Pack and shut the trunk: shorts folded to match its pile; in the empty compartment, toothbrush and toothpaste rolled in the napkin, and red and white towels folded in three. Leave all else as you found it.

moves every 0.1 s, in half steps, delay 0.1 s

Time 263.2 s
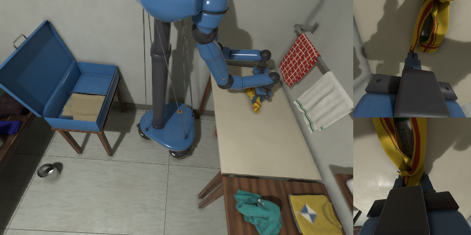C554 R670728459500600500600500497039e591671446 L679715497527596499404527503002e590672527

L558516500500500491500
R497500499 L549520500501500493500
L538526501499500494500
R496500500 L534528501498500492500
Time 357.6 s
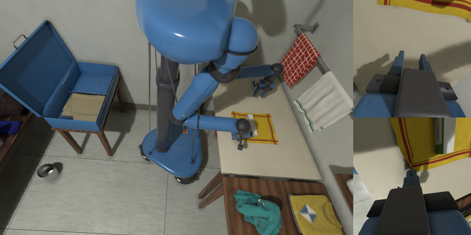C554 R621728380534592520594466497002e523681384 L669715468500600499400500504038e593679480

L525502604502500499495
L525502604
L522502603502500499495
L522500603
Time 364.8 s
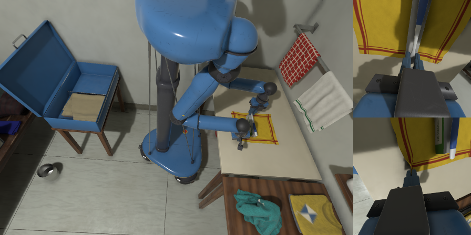C554 R621728380534592520594466497002e523681384 L649721426500600500400500504012e583681469

L501506497
L500500500
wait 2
L500500500500500500514
hold
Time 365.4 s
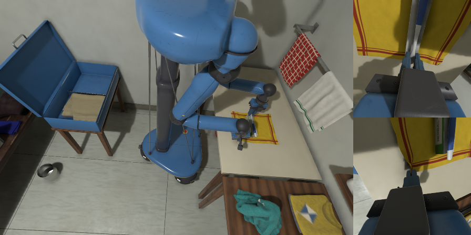C554 R621728380534592520594466497002e523681384 L649723426500600500400500504012e583681469

hold
hold
hold
hold
L497482504499500494504
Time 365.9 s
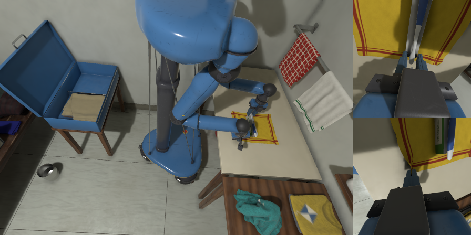C554 R621728380534592520594466497002e523681384 L649723426500600500400500504026e583681469

L490466507499500489500
L475472512500500487500
L460486518499500485500
L451492522499500485500
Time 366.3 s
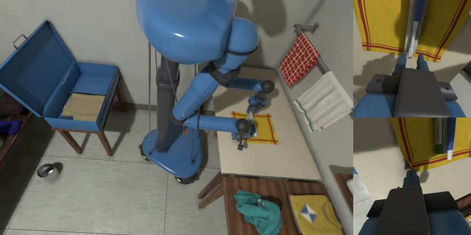C554 R621728380534592520594466497002e523681384 L645717428509600500400509504030e576684473

L450496521500500487500
L445504512
L442514504
L441518503500500504500
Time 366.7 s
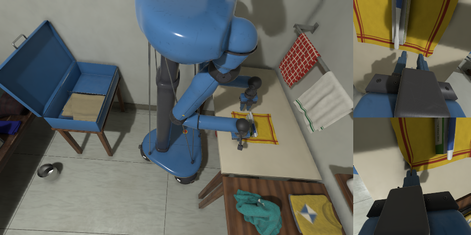C554 R621728380534592520594466497002e523681384 L633717431517599499401517504030e564686480

L445516503
L467508501500500504500
L489502501
hold
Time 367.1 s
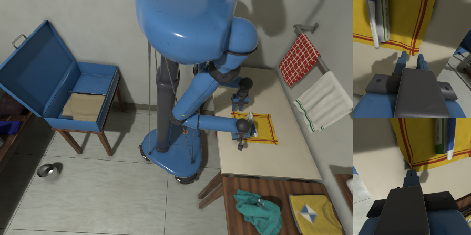C554 R621728380534592520594466497002e523681384 L623720432514599499401514504030e560686484

L500500500500500500500
L499506498501500502497
L493532490501500511500
L487554484501500520500
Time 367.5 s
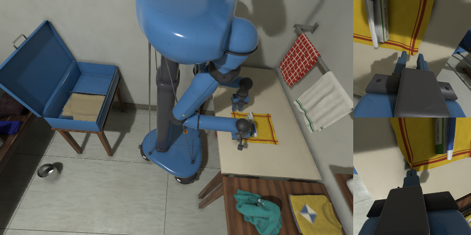C554 R621728380534592520594466497002e523681384 L623721431512599500401512504030e561686483

L490548489500500513500
L496530497
L498520501
L500516500
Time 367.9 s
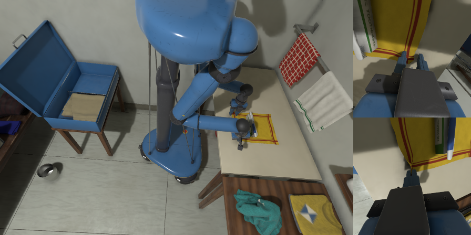C554 R621728380534592520594466497002e523681384 L622731429504600500400504504030e561686482

L500510500
hold
hold
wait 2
L503502501501500502497
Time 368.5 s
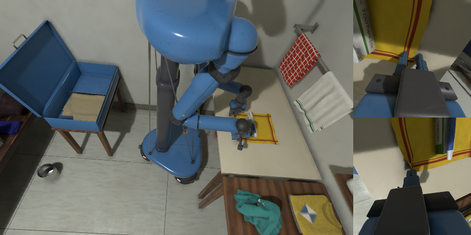C554 R621728380534592520594466497002e523681384 L622732429504600500400504504027e561686483

L504502500
hold
L504502500500500500497
L507502501499500498500
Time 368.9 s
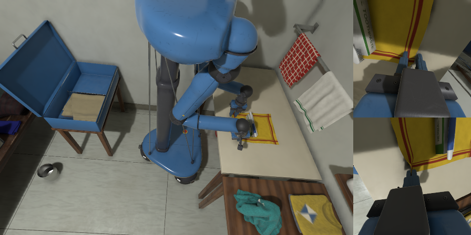C554 R621728380534592520594466497002e523681384 L622732429503600500400503504021e562686482

L505502502499500498497
L504502500499500498500
L504502500501500497497
L506502499500500496500
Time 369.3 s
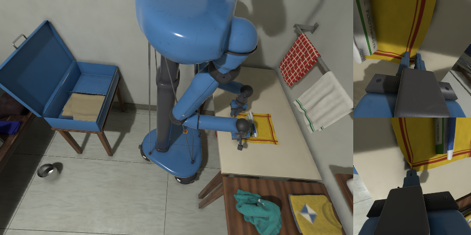C554 R621728380534592520594466497002e523681384 L623732429504600500400504504019e562686482

L506502499500500496497
L509502500
L507502501499498498497
hold
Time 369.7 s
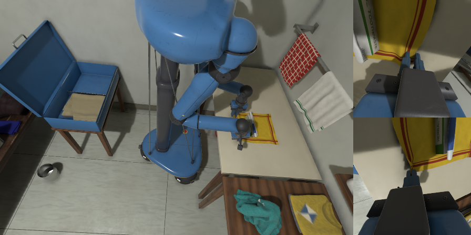C554 R621728380534592520594466497002e523681384 L624732429506600500400506504015e562686482

L504502500500500500497
hold
hold
hold
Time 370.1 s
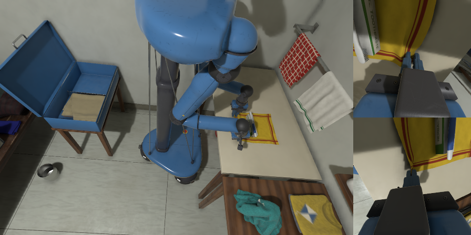C554 R621728380534592520594466497002e523681384 L625732429506600499400506503011e562686482

L500502500501500497497
hold
hold
hold
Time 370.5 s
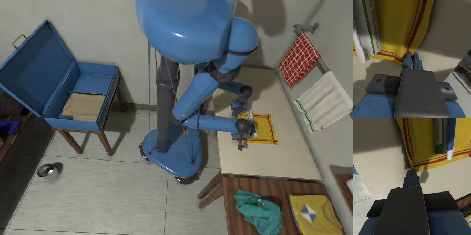C554 R621728380534592520594466497002e523681384 L625732429508600500400508504008e562686482

hold
L501500502
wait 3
R506490499501500502500 L504486500
R511478499504498504500 L511472499501500497500
R513476500504498504500 L513466500500500496495
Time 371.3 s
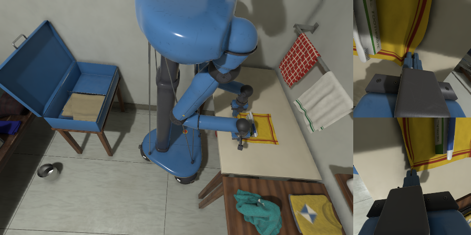C554 R622726380534592521594466497002e526681384 L625730429508600500400508503005e563686481

R515476499504498504500 L513466500500500496500
R520476499507498505500 L518468500500500496500
R524476499508498507500 L521472498499500494500
R527476500508498507500 L524474499499500494500
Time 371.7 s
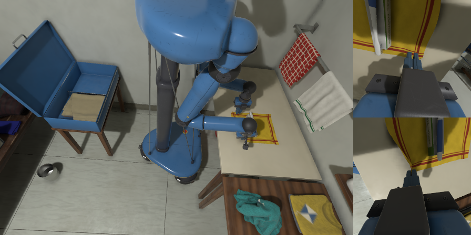C554 R626721380530592525595470497002e534684382 L629723429512599500401512504005e565686480

R529476499509498504500 L524476499499500494500
R527476500509498504500 L524478499499500494500
R515484499504498504500 L515486499
L504494500502500499500
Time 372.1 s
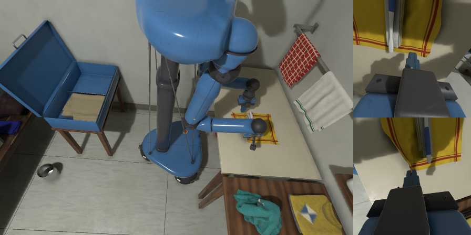C554 R632715380526591531597474496002e544686380 L634718429516599499401516503000e567685478

R500500500
hold
R498500501 L496504500500500500527
R494504501 L485514501499500503500
